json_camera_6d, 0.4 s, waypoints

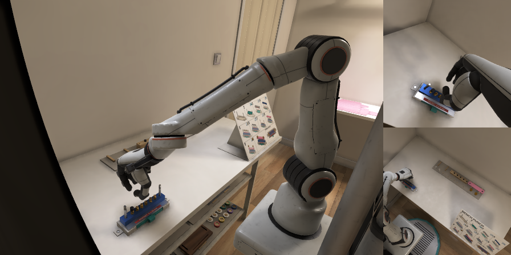R -190 216 746, -7 90 42, -76 -32 57, 7, tips 25 46 155, 25 87 157, 9 62 105, -14 57 94, -30 55 85. Base. Camera 1406, 7 -91 -41
{"arm": {"position": [-0.190, 0.216, 0.746], "rotation": [-0.648, 0.278, -0.709, -0.758, -0.325, 0.565], "gripper": 0.007, "thumb": [0.025, 0.046, 0.155], "index": [0.025, 0.087, 0.157], "middle": [0.009, 0.062, 0.105], "ring": [-0.014, 0.057, 0.094], "little": [-0.030, 0.055, 0.085]}, "base": [0.000, 0.000, 0.000]}

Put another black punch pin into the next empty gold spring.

{"arm": {"position": [-0.205, 0.160, 0.879], "rotation": [-0.649, 0.278, -0.708, -0.757, -0.326, 0.565], "gripper": 0.008, "thumb": [0.025, 0.046, 0.155], "index": [0.025, 0.086, 0.157], "middle": [0.009, 0.062, 0.106], "ring": [-0.014, 0.057, 0.093], "little": [-0.030, 0.055, 0.084]}, "base": [0.000, 0.000, 0.000]}
